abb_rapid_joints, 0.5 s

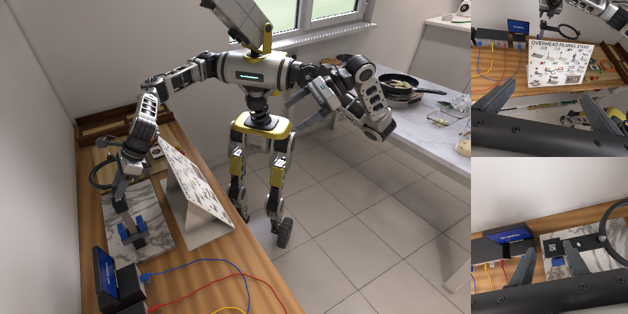R joints 90 14 -84 52 -129 84 75, 683 -191 304, 48 -36 -80, -60 -80 0, 46. L joints 23 62 26 131 -66 92 -2, 327 237 446, 40 -70 -59, -84 -54 8, 110. Torso joints 476. Base. Camera 1003 383 849, -68 -36 -64, -42 90 -5
T_ROB_R: MoveAbsJ [90.0,14.0,-84.4,51.7,-128.8,84.5,75.0], vmax, fine, tool0;
T_ROB_R: g_MoveTo 45.7;
T_ROB_L: MoveAbsJ [22.6,61.5,25.7,131.1,-66.5,91.7,-2.2], vmax, fine, tool0;
T_ROB_L: g_MoveTo 110.0;
Set_torso [475.6];
Set_base [0.0,0.0,0.0];

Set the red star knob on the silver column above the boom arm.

T_ROB_R: MoveAbsJ [90.0,14.2,-84.3,51.8,-128.8,84.5,75.0], vmax, fine, tool0;
T_ROB_L: MoveAbsJ [22.7,61.6,25.5,131.2,-66.5,91.6,-2.2], vmax, fine, tool0;
Set_base [0.0,0.0,-3.9];
